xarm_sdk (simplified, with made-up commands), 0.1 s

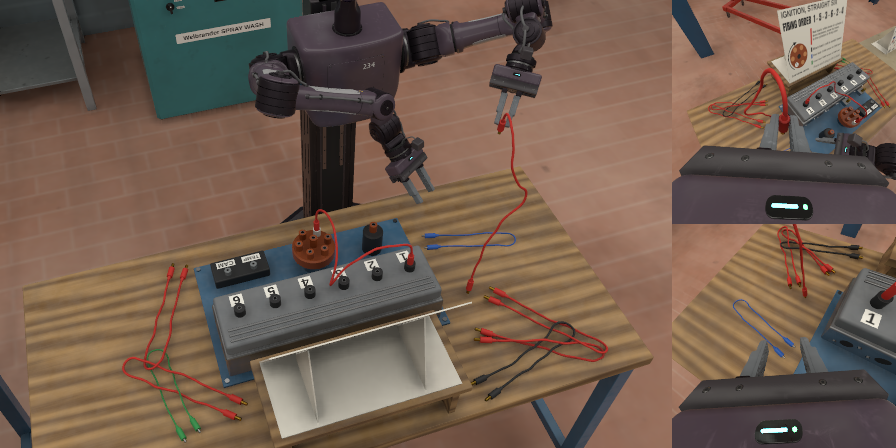R 441 91 176, 56 37 -74, 55 -83 0, 46. L 521 228 461, 58 -49 -65, -62 -78 4, 14. Base. Camera 1624 -562 1590, -62 21 -76, 32 95 1
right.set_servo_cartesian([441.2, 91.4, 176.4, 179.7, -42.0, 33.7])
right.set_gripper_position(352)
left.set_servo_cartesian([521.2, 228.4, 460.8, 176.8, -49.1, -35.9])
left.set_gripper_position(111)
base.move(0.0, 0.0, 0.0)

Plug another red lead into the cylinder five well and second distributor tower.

right.set_servo_cartesian([451.7, 92.1, 151.9, 180.1, -45.2, 32.0])
left.set_servo_cartesian([514.8, 230.8, 444.0, 179.4, -49.5, -39.4])
left.set_gripper_position(0)
base.move(-0.1, -0.1, 0.0)
